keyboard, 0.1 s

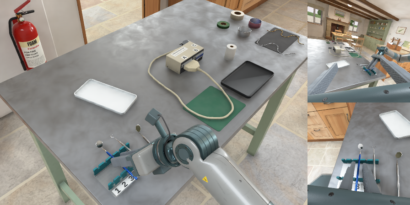R -77 593 401, -64 69 34, 66 26 71, 22. L -506 365 446, 96 12 25, 27 -37 -89, 128. Camera 634, 1 69 72, 100 -2 0

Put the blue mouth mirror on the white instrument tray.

-
